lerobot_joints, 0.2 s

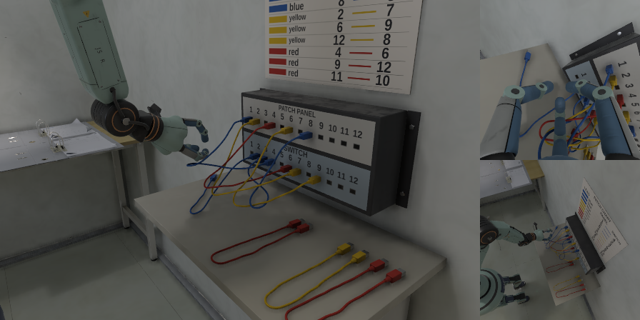R joints -26 33 125 19 -47 55, 547 218 151, 86 17 -48, 38 -84 38, 23, tips 0 -20 145, 16 10 145, -17 10 144. Torso joints 284. Base. Camera 126 -531 414, 55 76 -34, 80 -59 -3
{"j1.pos": -25.9, "j2.pos": 32.8, "j3.pos": 125.3, "j4.pos": 19.2, "j5.pos": -47.4, "j6.pos": 55.1, "grip.pos": 16, "thumb_x.pos": 0.0, "thumb_y.pos": -20.3, "thumb_z.pos": 145.0, "index_x.pos": 16.3, "index_y.pos": 9.5, "index_z.pos": 144.6, "middle_x.pos": -16.6, "middle_y.pos": 9.8, "middle_z.pos": 144.3, "t1.pos": 283.7, "forward.pos": 0.0, "left.pos": 0.0, "turn_left.pos": 0.0}

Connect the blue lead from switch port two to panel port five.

{"j1.pos": -21.6, "j2.pos": 36.5, "j3.pos": 118.8, "j4.pos": -0.5, "j5.pos": -40.2, "j6.pos": 63.7, "grip.pos": 17, "thumb_x.pos": 0.0, "thumb_y.pos": -19.6, "thumb_z.pos": 146.8, "index_x.pos": 17.0, "index_y.pos": 9.4, "index_z.pos": 146.8, "middle_x.pos": -16.3, "middle_y.pos": 9.9, "middle_z.pos": 146.4, "t1.pos": 283.7, "forward.pos": 0.1, "left.pos": 0.0, "turn_left.pos": 0.0}
